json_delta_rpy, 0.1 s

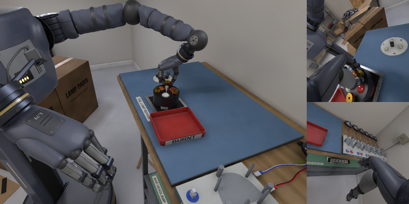R 430 -262 208, 0 0 -100, 100 0 0, 96, tips 15 -12 123, 21 106 124, 4 106 125, -13 107 122, -28 104 102. L 538 260 105, 0 0 -100, 99 -13 0, 19, tips 15 -28 124, 24 -62 126, 6 -61 126, -10 -40 66, -21 -39 60. Base. Camera 595 -430 497, -14 79 -59, 98 18 1

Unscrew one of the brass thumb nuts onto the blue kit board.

{"left": {"grip": 0.01, "thumb": {"thumb_x": 1.1, "thumb_y": -7.1, "thumb_z": -4.1}, "index": {"index_x": -0.2, "index_y": 5.0, "index_z": -2.1}, "middle": {"middle_x": 0.0, "middle_y": 4.2, "middle_z": -2.2}}}
